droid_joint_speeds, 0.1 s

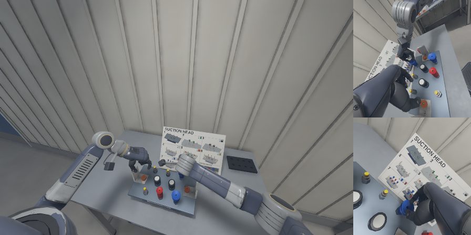R joints 0 56 -76 77 20 -77 65, 516 96 161, 2 1 -100, 99 17 2, 9, tips 15 29 124, 15 62 125, 6 43 74, -10 40 65, -22 39 59. L joints 78 54 -70 103 83 -87 -44, 416 274 242, 0 0 -100, -50 86 0, 29, tips 15 -16 124, 15 -77 125, 6 -44 74, -10 -40 66, -21 -39 60. Torso joints 732. Base. Camera 115 23 765, 82 21 -53, 25 -97 0

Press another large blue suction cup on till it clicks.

[0.01, 0.12, 0.11, 0.17, 0.10, -0.22, -0.07, 0.88, 0.003, -0.030, 0.002, 0.001, 0.041, -0.002, 0.000, 0.000, 0.000, 0.000, 0.000, 0.000, 0.000, 0.000, 0.000, 0.02, -0.01, 0.00, 0.03, 0.00, 0.00, 0.01, 0.69, 0.000, 0.000, 0.000, 0.000, 0.000, 0.000, 0.000, 0.000, 0.000, 0.000, 0.000, 0.000, 0.000, 0.000, 0.000, 0.000, 0.000, 0.000, 0.00]
